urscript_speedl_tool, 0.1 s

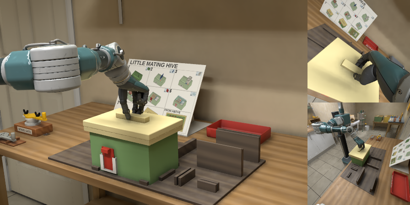R -83 362 1252, -1 100 0, 60 0 80, 20, tips 15 30 124, 23 65 125, 6 65 125, -10 43 56, -22 42 51. Base. Camera 553, -1 25 97, 100 4 0

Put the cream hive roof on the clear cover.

speedl(in_tool([0.001, 0.000, 0.019, 0.00, 0.00, 0.00]), a=5)
rq_move(241)
set_thumb([0.000, 0.000, 0.000])
set_index([0.000, 0.000, 0.000])
set_middle([0.000, 0.000, 0.000])
set_ring([0.000, 0.000, 0.000])
set_little([0.000, 0.000, 0.000])
set_base([0.000, 0.000, 0.00])
